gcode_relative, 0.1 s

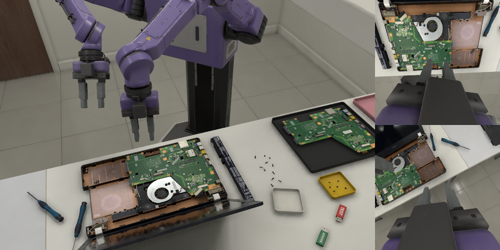R 612 -43 172, 53 27 -80, 45 -89 0, 40. L 633 151 143, 16 10 -98, 54 -84 1, 29. Camera 1141 577 746, -65 -37 -66, -47 88 -3

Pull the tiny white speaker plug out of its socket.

T2 G91 G1 X-1.5 Y-0.7 Z2.7 A0.2 B-0.1 C0.5 S29.5
